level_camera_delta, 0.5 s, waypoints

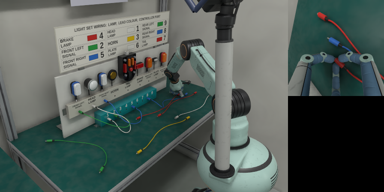R 276 768 1589, 34 86 39, -56 52 -65, 14, tips 0 -14 133, 14 7 133, -13 7 132. Base. Camera 774, 1 44 90, 100 -2 0

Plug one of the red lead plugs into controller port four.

R502498503500500500486t500505498i493497497m507496497
